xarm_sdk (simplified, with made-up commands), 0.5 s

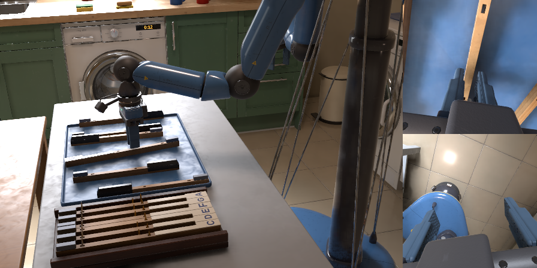R 221 -519 55, 0 0 -100, -48 -88 0, 94. L 520 324 44, 0 0 -100, -62 78 0, 19. Base. Camera -57 1472 658, 27 -86 -42, -96 -29 -2
right.set_servo_cartesian([220.9, -519.1, 55.3, -179.9, 0.1, -28.4])
right.set_gripper_position(850)
left.set_servo_cartesian([520.2, 323.7, 44.4, 179.8, 0.0, -141.4])
left.set_gripper_position(168)
base.move(0.0, 0.0, 0.0)

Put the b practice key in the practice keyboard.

right.set_servo_cartesian([221.0, -519.3, 55.4, -179.9, 0.1, -28.4])
left.set_servo_cartesian([520.3, 323.6, 28.5, 179.8, 0.0, -141.4])
